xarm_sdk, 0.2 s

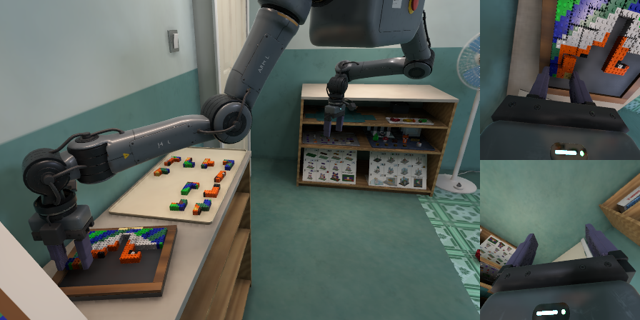R 267 -379 29, 0 0 -100, 0 100 0, 94. L 192 760 45, 0 0 -100, -66 -75 0, 40. Base. Camera -403 839 481, 67 -62 -40, -69 -72 -2
right.set_servo_cartesian([266.6, -379.2, 29.3, -180.0, 0.0, 180.0])
right.set_gripper_position(850)
left.set_servo_cartesian([192.2, 760.5, 44.8, -179.8, 0.0, -41.2])
left.set_gripper_position(366)
base.move(0.0, 0.0, 0.0)

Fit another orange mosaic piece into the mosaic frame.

right.set_servo_cartesian([266.3, -379.0, 29.2, -180.0, 0.0, 180.0])
left.set_servo_cartesian([193.4, 761.2, 38.8, -179.7, 0.0, -41.2])
left.set_gripper_position(266)
